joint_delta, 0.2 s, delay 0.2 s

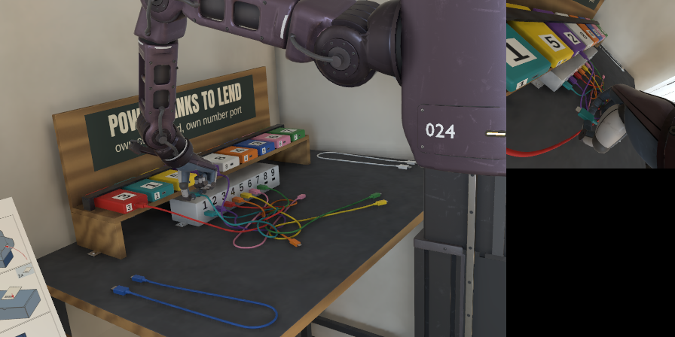R joints -16 114 -82 95 -55 36 -35, -24 -581 945, 0 0 -100, -100 2 0, 2, tips 16 28 90, 17 47 91, 5 38 52, -9 36 47, -18 35 43. Torso joints 753. Base. Camera 755 170 1322, -76 -58 -29, -59 80 -9

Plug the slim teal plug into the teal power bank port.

R487480516453490516512498t501509496i500492495m500500500r500499500l501500500
